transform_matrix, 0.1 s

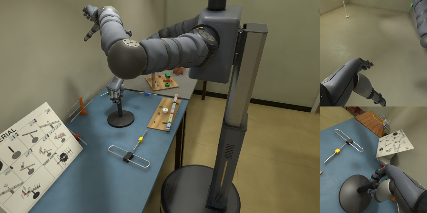R 509 57 135, 0 -1 -100, 18 98 -1, 17, tips 15 29 124, 24 61 125, 7 61 126, -9 41 57, -21 41 52. L 548 165 545, 79 -11 -61, -26 84 -48, 96, tips 15 12 123, 21 -106 124, 4 -106 125, -13 -107 122, -28 -104 102. Camera -51 993 792, 27 -79 -55, -95 -32 0
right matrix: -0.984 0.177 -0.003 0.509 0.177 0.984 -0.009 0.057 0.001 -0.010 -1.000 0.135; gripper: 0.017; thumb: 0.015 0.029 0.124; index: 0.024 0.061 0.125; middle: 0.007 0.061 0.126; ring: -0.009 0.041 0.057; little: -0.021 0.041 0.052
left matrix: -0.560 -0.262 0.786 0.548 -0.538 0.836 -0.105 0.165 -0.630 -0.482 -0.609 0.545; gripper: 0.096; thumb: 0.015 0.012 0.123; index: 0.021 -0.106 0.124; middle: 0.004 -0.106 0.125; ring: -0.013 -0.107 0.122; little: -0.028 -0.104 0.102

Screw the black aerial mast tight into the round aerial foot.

right matrix: -0.984 0.179 -0.003 0.509 0.179 0.984 -0.009 0.057 0.001 -0.009 -1.000 0.136; gripper: 0.002; thumb: 0.020 0.052 0.116; index: 0.022 0.050 0.121; middle: 0.006 0.047 0.120; ring: -0.010 0.042 0.057; little: -0.021 0.042 0.051
